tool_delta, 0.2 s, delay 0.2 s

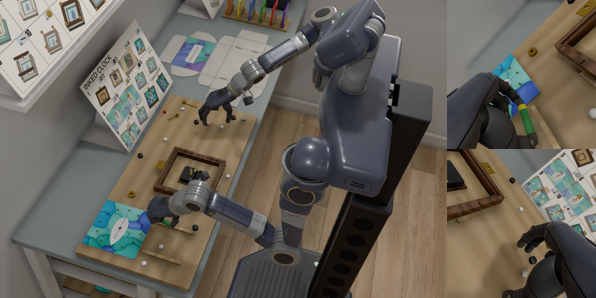R 50 1238 1261, 0 100 0, -99 0 -12, 67, tips 15 6 125, 24 88 126, 6 88 126, -10 41 66, -21 39 59. L -105 1262 844, -1 100 -1, 90 0 -43, 29, tips 15 -16 124, 15 -76 125, 6 -44 64, -10 -41 57, -22 -41 52. Base. Camera 1330, 5 74 67, 100 -6 0

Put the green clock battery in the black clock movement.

R500500500t500500500i500500500m500500500r500500500l500500500 L553504488502490540485t501486498i501513498m500499499r499499499l500500500 B500500500
